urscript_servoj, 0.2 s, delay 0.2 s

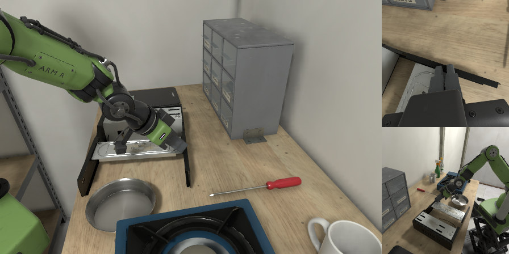R joints -48 42 34 106 21 -6 -7, 230 509 938, 25 59 -76, 92 -39 0, 7. Torso joints 192. Camera 563 84 1335, -48 69 -54, 83 56 -2
servoj([-0.8307, 0.7375, 0.5942, 1.8454, 0.3697, -0.1003, -0.1265])
rq_move(235)
set_torso([0.192])

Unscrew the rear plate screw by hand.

servoj([-0.7952, 0.7378, 0.5943, 1.8441, 0.3080, -0.0873, -0.2062])
rq_move(254)
